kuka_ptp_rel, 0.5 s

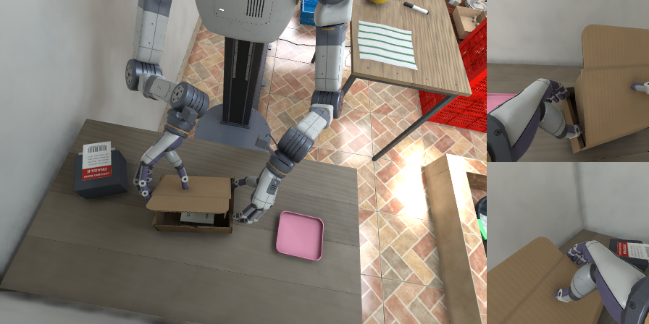R joints 32 12 -40 109 -20 -89 113, 631 -91 969, 70 35 -63, 48 -88 4, 74, tips 12 2 125, 21 91 126, 4 91 125, -13 89 121, -27 89 109. L joints 23 18 -21 103 31 -65 54, 603 79 894, 11 -66 -74, -98 -19 3, 69, tips 18 -6 124, 21 -89 125, 4 -90 125, -13 -90 122, -27 -90 109. Torso joints 690. Base. Camera 819 74 1583, -44 1 -90, -16 98 9

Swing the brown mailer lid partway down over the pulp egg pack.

R: PTP_REL {A1 3.51, A2 -5.33, A3 -8.29, A4 -7.06, A5 -18.73, A6 -11.33, A7 2.48}
R: GRIP(78.9)
R: SET_thumb({thumb_x 2.1, thumb_y -7.6, thumb_z -0.9})
R: SET_index({index_x -0.8, index_y 1.7, index_z 0.1})
R: SET_middle({middle_x -0.1, middle_y 1.3, middle_z 0.0})
R: SET_ring({ring_x 0.0, ring_y 3.0, ring_z 0.0})
R: SET_little({little_x 0.0, little_y 3.0, little_z -1.0})
L: PTP_REL {A1 0.02, A2 -0.03, A3 -0.05, A4 0.16, A5 -0.12, A6 -0.14, A7 0.12}
L: GRIP(70.8)
L: SET_thumb({thumb_x 0.3, thumb_y 2.0, thumb_z 0.8})
